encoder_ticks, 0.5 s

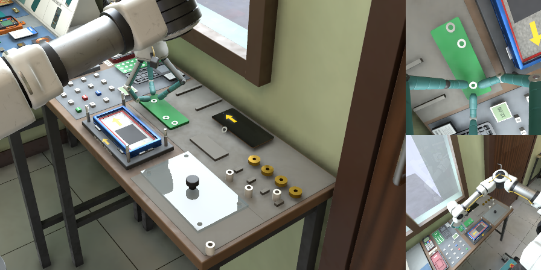R joints 109 -3 -113 88 103 -67 -43, 554 174 -2, 0 0 -100, -64 77 0, 22, tips 0 -18 168, 15 8 167, -15 8 168. Torso joints 265. Base. Camera 42 -926 782, 42 69 -59, 86 -51 1
3283,2012,765,3053,3224,1282,1555,22,0,-18,168,15,8,167,-15,8,168,265,0,0,2048

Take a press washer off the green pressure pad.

3271,2010,759,3049,3213,1288,1557,22,0,-17,168,15,9,168,-16,9,167,265,0,0,2048
